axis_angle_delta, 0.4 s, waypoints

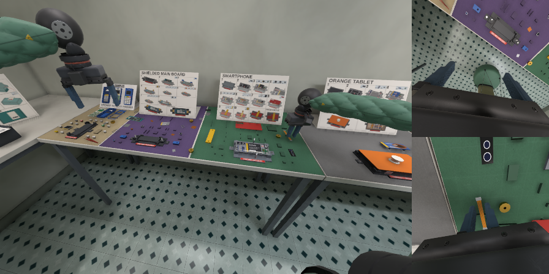R 656 -582 35, 0 0 -100, 18 98 0, 21. L 670 283 279, 0 0 -100, 0 -100 0, 110. Base. Camera 145 -17 487, 78 -14 -61, -17 -98 0

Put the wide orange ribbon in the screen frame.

right position: 0.2 -0.1 -1.6; rotation: 0.05 0.06 -1.00 2.2
left position: 0.0 0.0 0.0
base: 0.0 0.0 0.0
